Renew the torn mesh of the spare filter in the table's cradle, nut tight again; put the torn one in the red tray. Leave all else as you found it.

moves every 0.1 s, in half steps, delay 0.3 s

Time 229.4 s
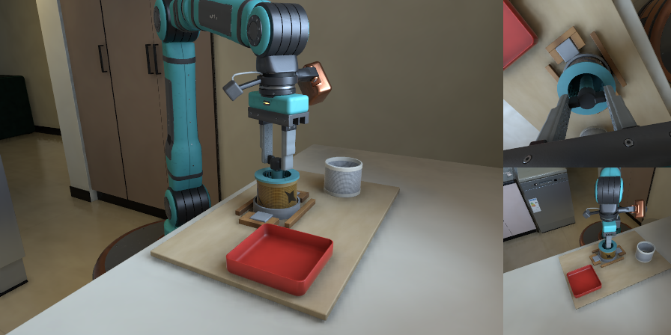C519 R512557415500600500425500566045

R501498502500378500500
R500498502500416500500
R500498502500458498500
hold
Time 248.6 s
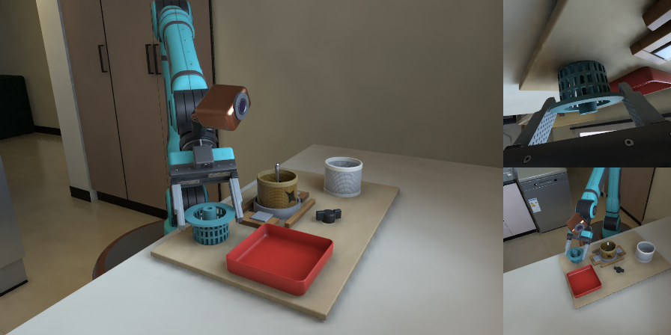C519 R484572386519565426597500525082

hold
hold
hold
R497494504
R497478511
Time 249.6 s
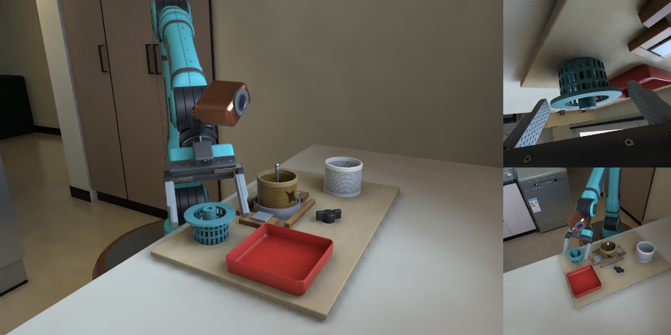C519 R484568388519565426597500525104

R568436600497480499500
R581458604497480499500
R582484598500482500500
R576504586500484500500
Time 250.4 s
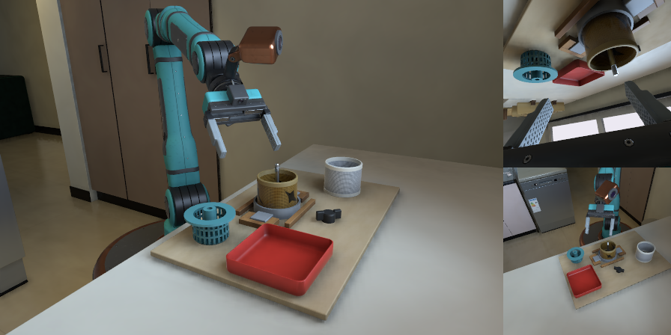C519 R502550416532564430591501542097

R506516507500498500500
hold
R499502502
hold
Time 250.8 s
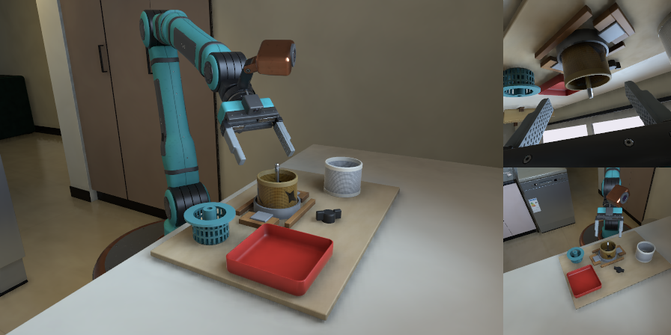C519 R508556422536564432589500546097

hold
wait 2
R498498501
hold
hold
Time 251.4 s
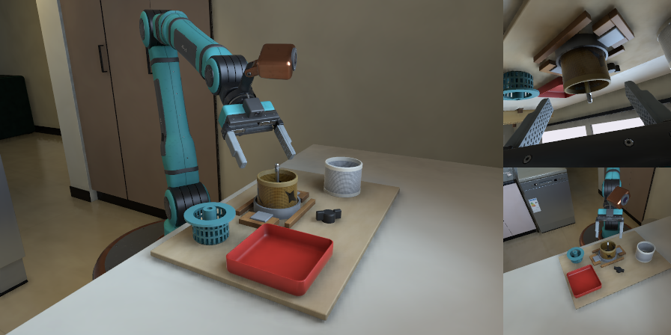C519 R509558422536564432589500547097

R503512489
R511526478
R518540466
R519542464
R516536467
R513528473
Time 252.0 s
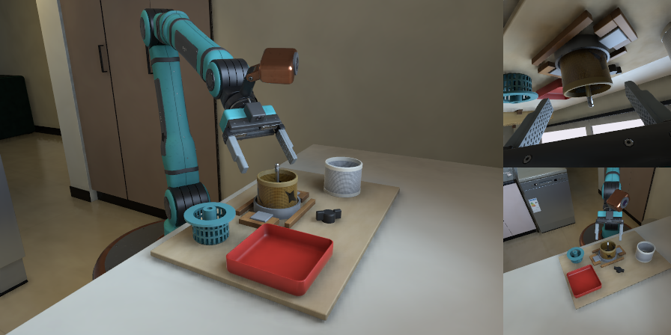C519 R510561419536564432589500546097

R509518481
R507510488500498500489
R502504493
R501500498
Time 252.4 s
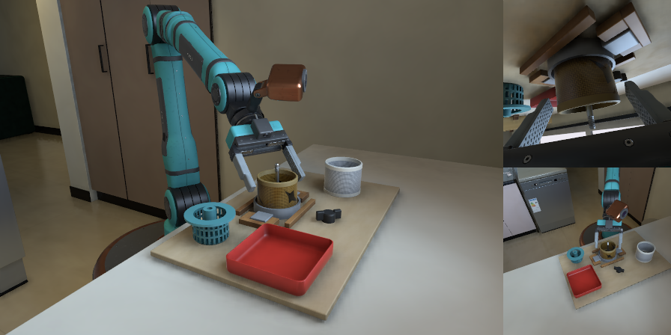C519 R513567414536564432589500546097

hold
hold
R499498502499500498488
hold
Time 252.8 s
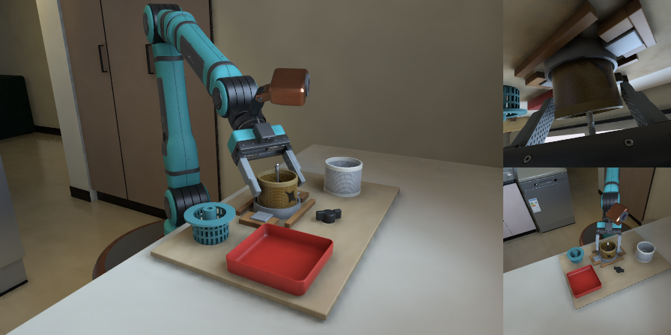C519 R514568413536564432588500547086

hold
hold
hold
hold
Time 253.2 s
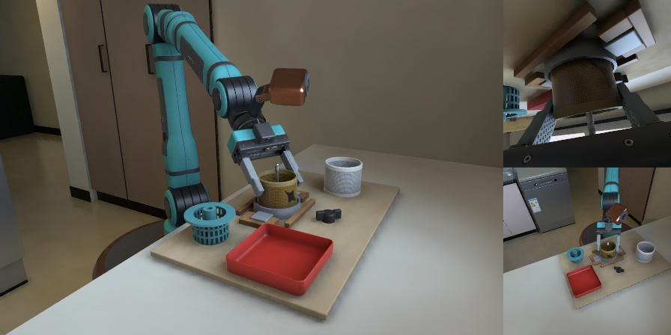C519 R514568413537564432588500547076

R498476501
R498452501
R498422501
R499404502
R499398498500502500500
R499402488
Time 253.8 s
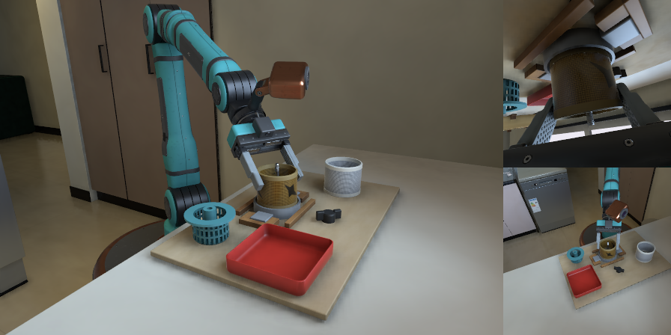C519 R514564413537564432588500547076

R499424459500504500500
R497448428498504501500
R497480399498506501500
R498504384498508501500
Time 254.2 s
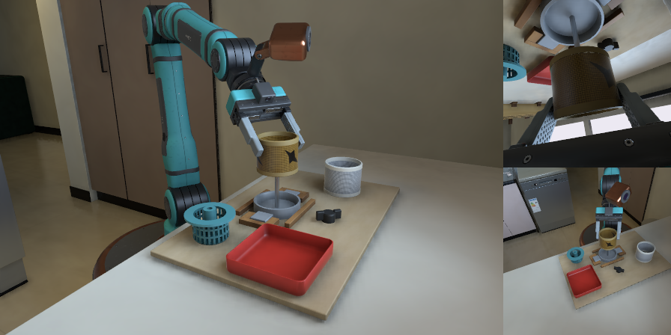C519 R514545410536564432589500546076

R497524378500510500500
R496538380500510500500
R495546388500510500500
R496548398497508499500
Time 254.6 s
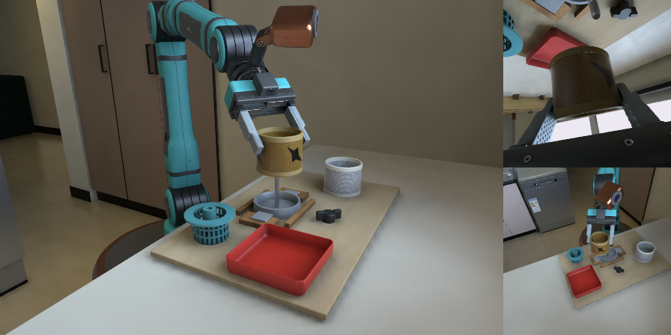C519 R514545391533564430591500542076

R497546416497506499500
R499542434497504499500
R497534458498504501500
R500526477
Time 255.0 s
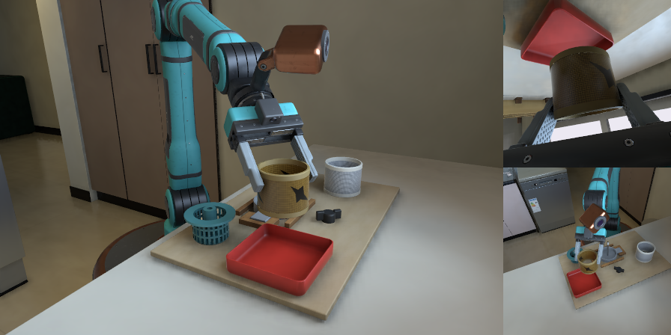C519 R513552374530564429592500538076

R498512490
R499504498
hold
hold
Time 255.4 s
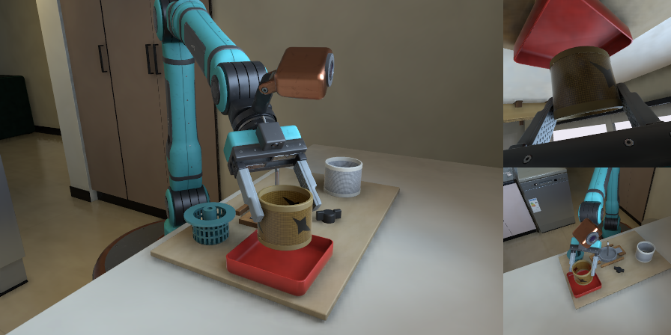C519 R513559366528564428593500536076

hold
hold
hold
R500496504
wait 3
R498514501
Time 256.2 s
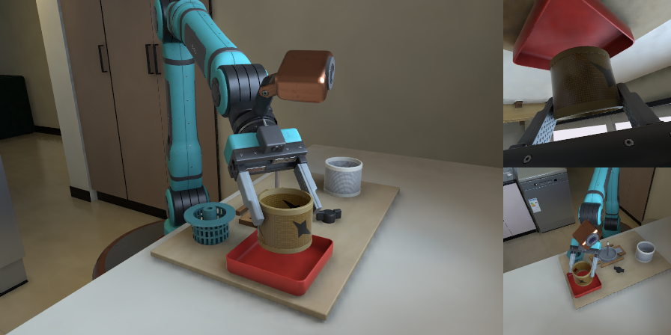C519 R513559366528563428593500536076

R498530501
R498540501
R499534503
R499526503
R499522503
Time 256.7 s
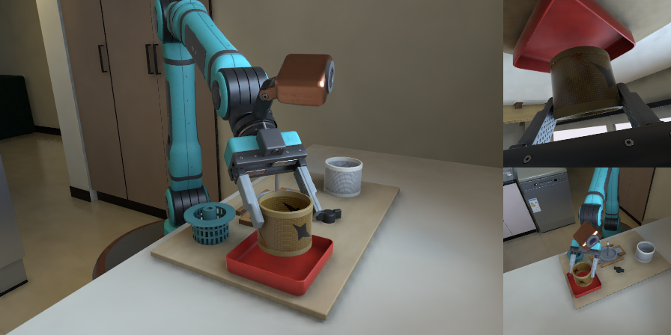C519 R513563366528564428593500536076

hold
R499504503
hold
hold
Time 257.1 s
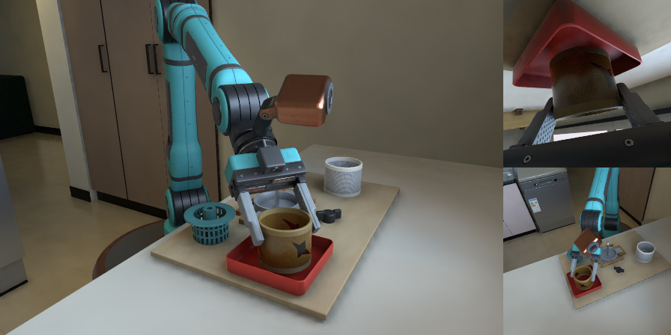C519 R513568366528563428593500536076

R499498503500500500521
hold
hold
hold
R497486508
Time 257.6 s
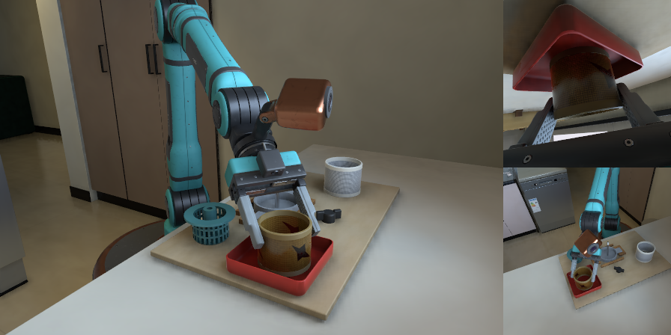C519 R513568366528563428593500536079

R494466517
R497440540500496500500
R506420569500492500500
R519418598502486499500
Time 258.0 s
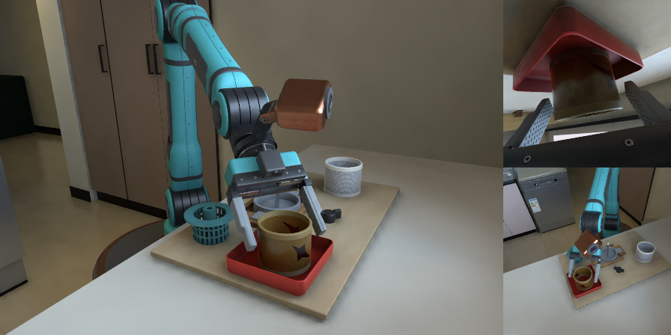C519 R513568366528564428593500536097

R535428619500482500500
R545444633500480500500
R554460640500478500500
R559474643502478501500
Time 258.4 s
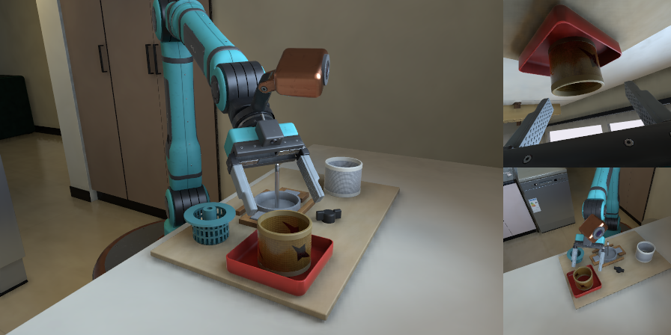C519 R515555379532564430591500541097

R562484645502476501500
R566494645502476502500
R565504644502476500500
R562512638502478500500
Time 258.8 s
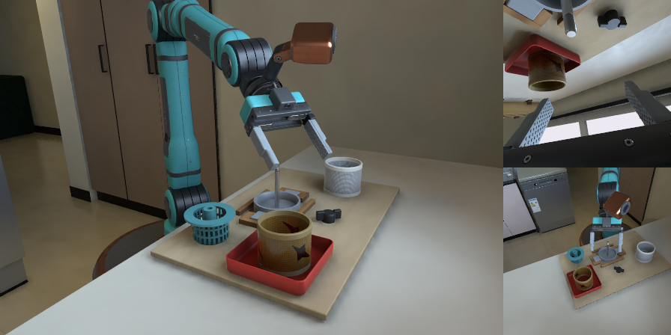C519 R523549399539564433586501551097

R561522630502480500500
R553528612502482500500
R544534589502486500500
R531536563
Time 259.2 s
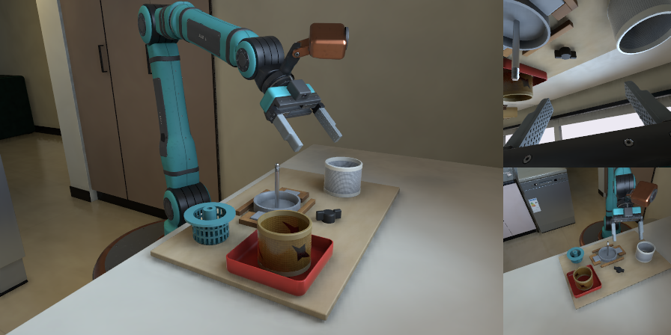C519 R534549424547565440578501562097

R519534540502494500500
R508524522
R502512510
R500504504
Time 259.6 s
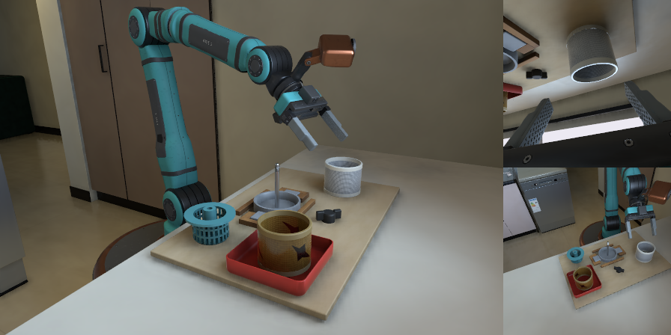C519 R542555441552565444573501568097

hold
hold
hold
hold
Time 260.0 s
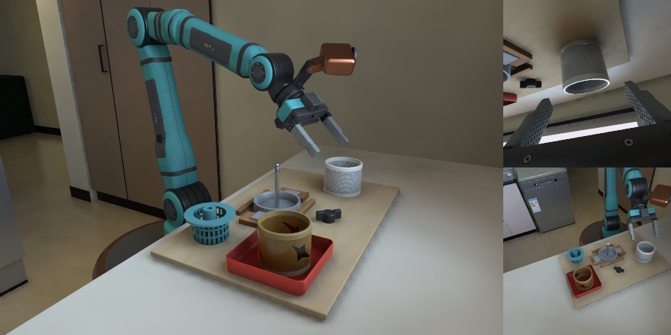C519 R543558443552565445572500570097

hold
R498498500
hold
hold
R498498500
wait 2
R508512492
R516526482
R524540472
R526544468
R524538472
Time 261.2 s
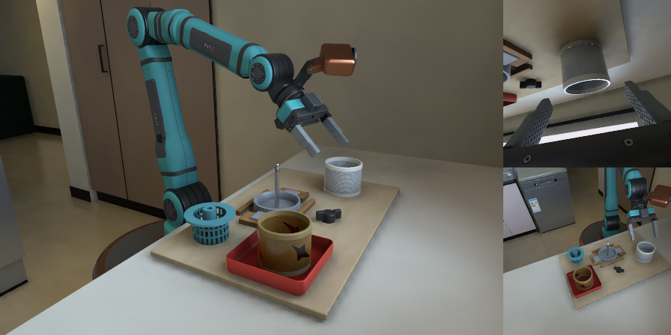C519 R543559443553565445572500570097

R522530476
R516518484
R510510490500500498489
R504504496
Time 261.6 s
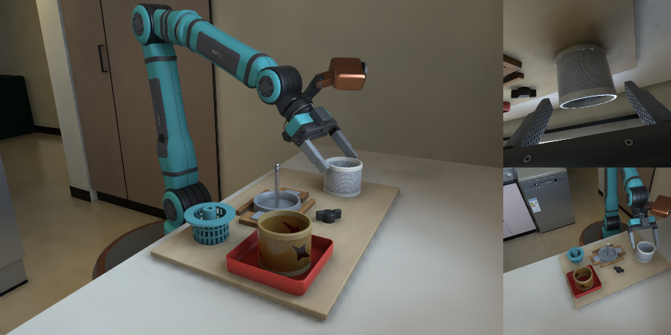C519 R548566438552565446572500570097

R500502498
hold
hold
hold
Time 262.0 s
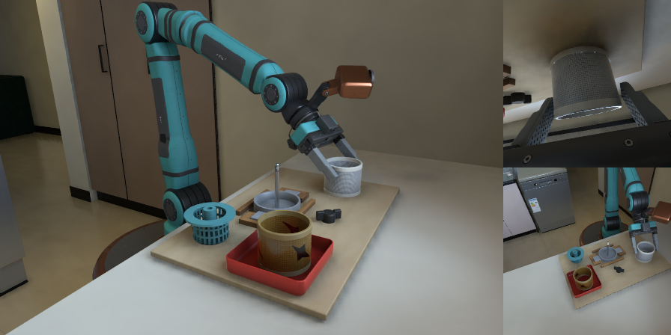C519 R550569435553565446572500570086

R500496502500500500488
hold
hold
hold
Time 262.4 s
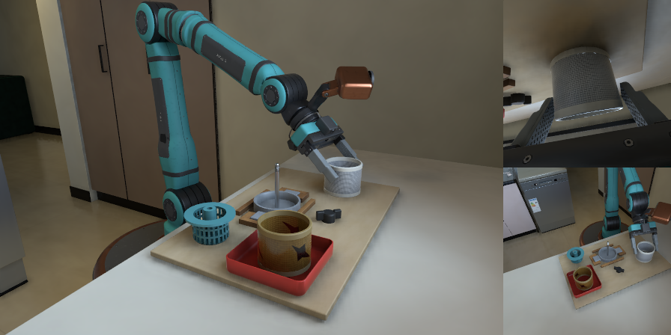C519 R550569435553565446572500570085

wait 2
R496476500
R492454498
R476432488500504500500
R456426476500510500500
R434420462500516500500
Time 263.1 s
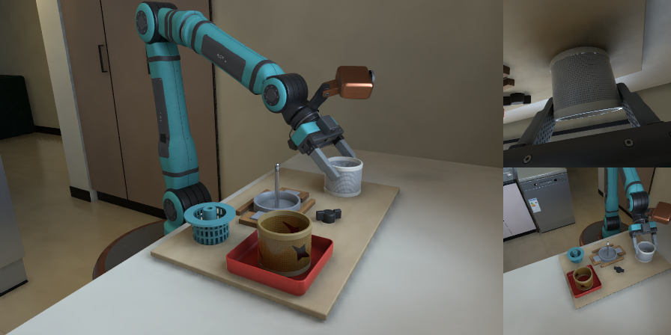C519 R551569435553565446572500570076

R417422451500520500500
R406424445498522500500
R400430440498524500500
R398438440498524500500
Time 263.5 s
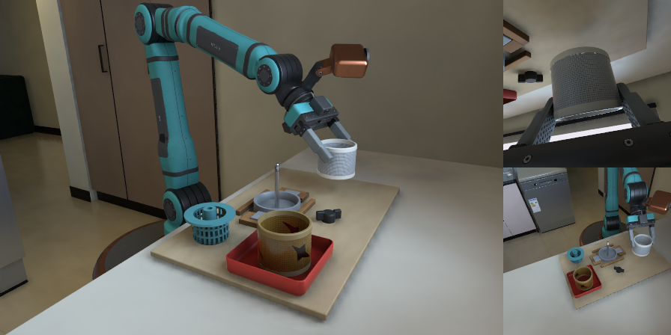C519 R543555430549565443576499565076

R402450443500522500500
R412468450500518500500
R426488458498514502500
R451506472498510502500
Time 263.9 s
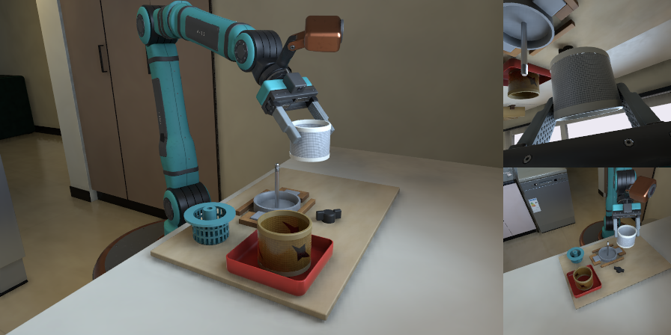C519 R528545421543565437583499556076

R471514484
R488512495
R494506500
hold
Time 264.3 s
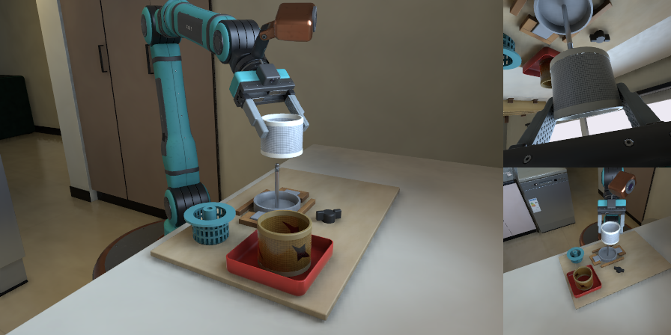C519 R514542413536565433588500548076

hold
hold
R498518501
R498540501
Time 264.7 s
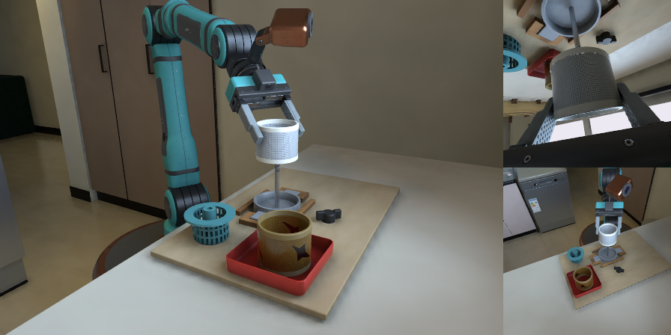C519 R513543412536565433588500547076

R498564501
R499576502
R499576502
R501568502
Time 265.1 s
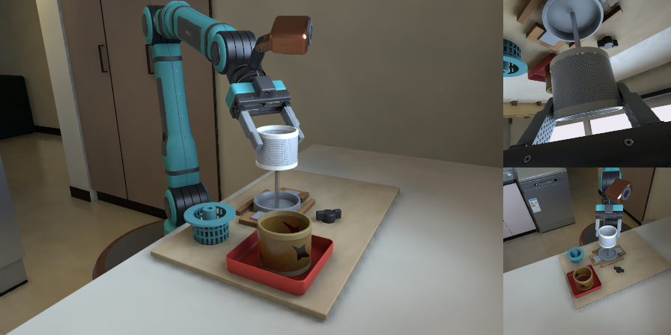C519 R513549412535565433588500547076

R500552500
R499538502
R499526502
R499522502
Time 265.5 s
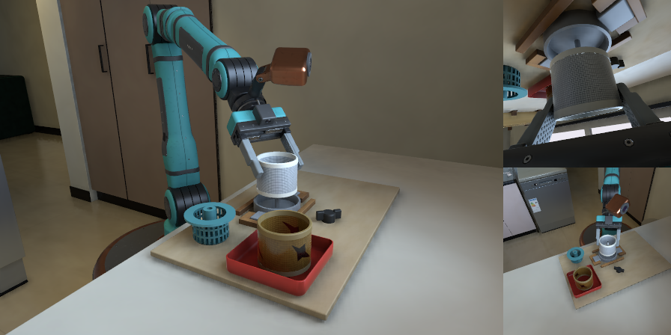C519 R514561412535565433588500547076

R499522502
R498520501
R498512501
hold
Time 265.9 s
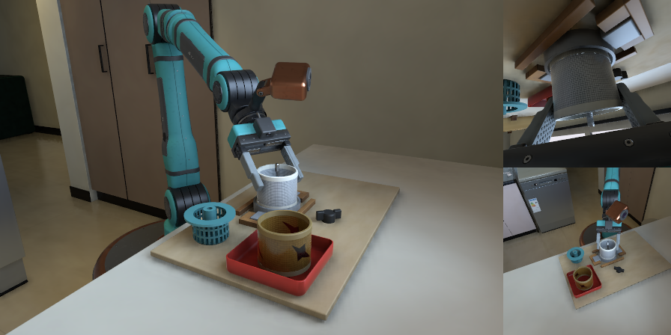C519 R514567412535565433588500547076

R499500502
hold
hold
R499500502500500500521
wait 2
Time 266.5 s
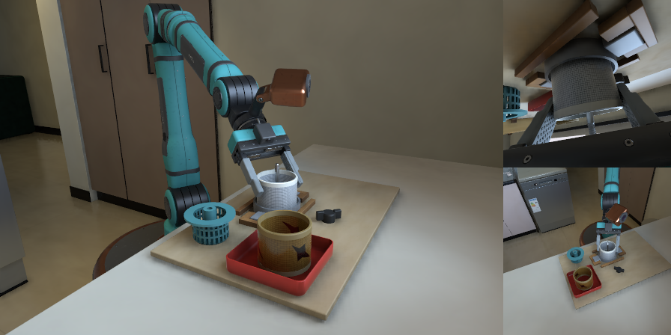C519 R514568412536565433588500547076

hold
R495488505
R493470512500502500500
R485444521500504500500
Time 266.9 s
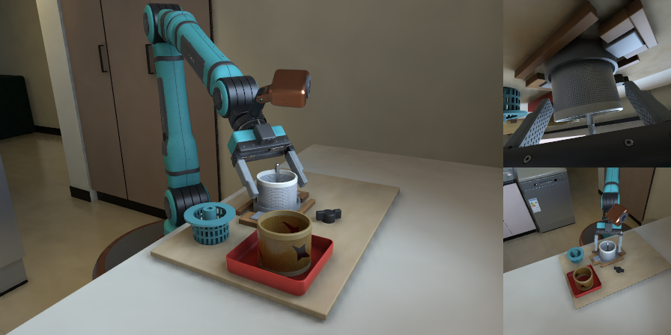C519 R514569412536565433588500547097

R478418527500506500500
R468406526500510500500
R458406519500512500500
R446424502500512500507
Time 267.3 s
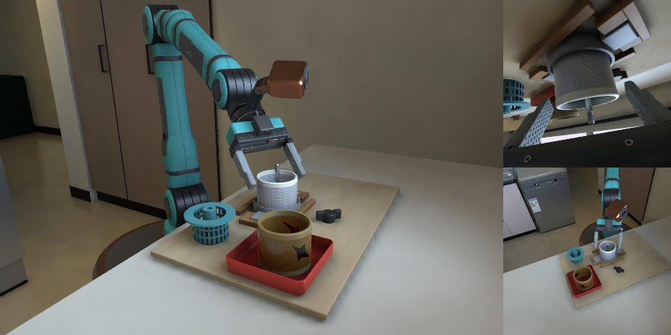C519 R512561415534565432589500545097

R437452481500512500500
R430490459498514501500
R424528439498516501500
R423550432498518501500
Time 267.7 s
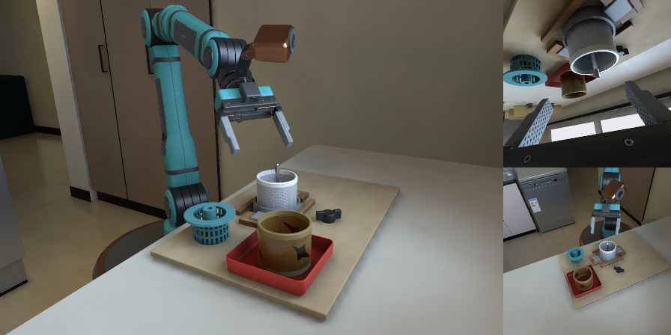C519 R503548416530565430592500539104

R427558431499516498500
R438552441500514500500
R447544450500510500500
R459530463
